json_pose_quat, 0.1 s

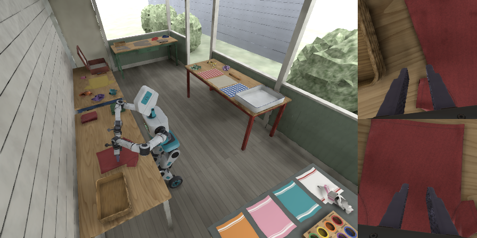R 493 -27 170, 33 0 -94, 0 -100 -1, 33. L 515 176 157, 17 -5 -98, -20 -98 2, 33. Base. Camera 404 1414 1506, -32 -70 -64, -89 45 -5
{"right": {"position": [0.493, -0.027, 0.170], "rotation": [0.003, -0.986, 0.003, -0.169], "gripper": 0.033}, "left": {"position": [0.515, 0.176, 0.157], "rotation": [0.018, 0.991, -0.098, 0.088], "gripper": 0.033}, "base": [0.000, 0.000, 0.000]}

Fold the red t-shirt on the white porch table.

{"right": {"position": [0.530, 0.002, 0.155], "rotation": [0.008, -0.977, -0.027, -0.210]}, "left": {"position": [0.496, 0.184, 0.143], "rotation": [0.024, 0.992, -0.099, 0.071]}}
